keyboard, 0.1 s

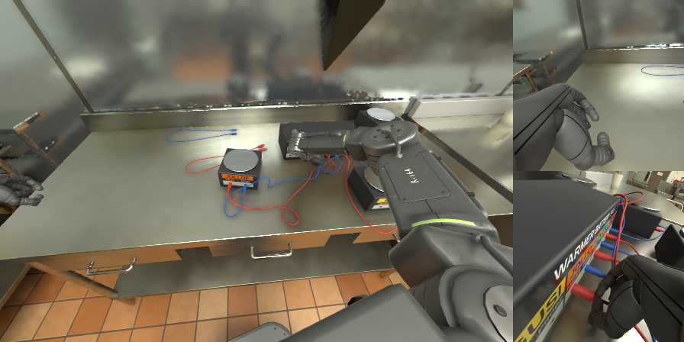R 238 542 610, -3 91 42, 100 0 7, 0, tips 13 31 90, 16 45 91, 5 36 54, -8 33 49, -18 33 45. L -514 354 276, 41 84 36, 64 2 -77, 10, tips 15 -24 90, 14 -56 92, 5 -36 62, -9 -34 55, -18 -33 50. Base. Head -20 45. Camera 563, 0 71 71, 100 0 0

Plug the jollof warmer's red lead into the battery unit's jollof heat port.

R> s1
